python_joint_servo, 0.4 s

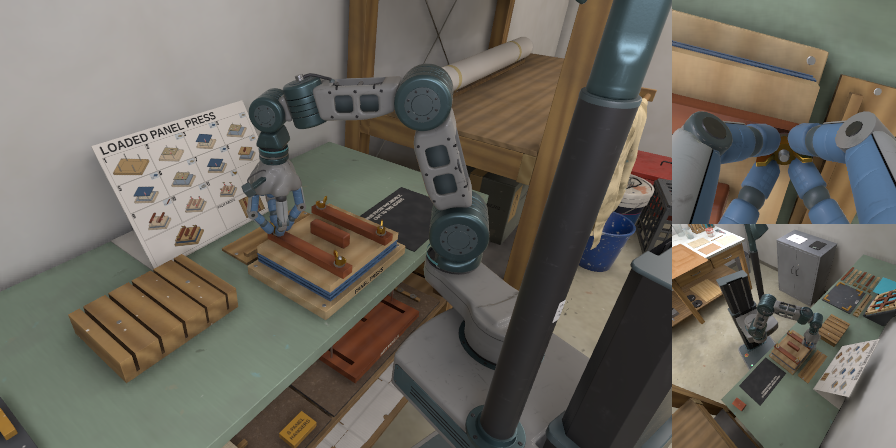R joints 8 -50 14 94 0 72 56, 510 231 108, 0 0 -100, 97 -24 0, 16, tips 0 -17 157, 18 0 157, 0 18 157, -18 0 158. Torso joints 545. Base. Camera -270 623 666, 69 -49 -54, -56 -82 2
arm.servo_j([0.141, -0.872, 0.244, 1.635, 0.005, 1.259, 0.972])
arm.gripper.move(0.016)
arm.move_thumb(0.000, -0.017, 0.157)
arm.move_index(0.018, 0.000, 0.157)
arm.move_middle(0.000, 0.018, 0.157)
arm.move_ring(-0.018, 0.000, 0.158)
torso.move(0.545)
base.move(0.000, 0.000, 0.000)

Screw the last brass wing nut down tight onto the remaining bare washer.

arm.servo_j([0.137, -0.862, 0.200, 1.574, 0.003, 1.364, 0.853])
arm.gripper.move(0.022)
arm.move_thumb(0.000, -0.021, 0.156)
arm.move_index(0.022, 0.000, 0.157)
arm.move_middle(0.000, 0.021, 0.156)
arm.move_ring(-0.021, 0.000, 0.156)
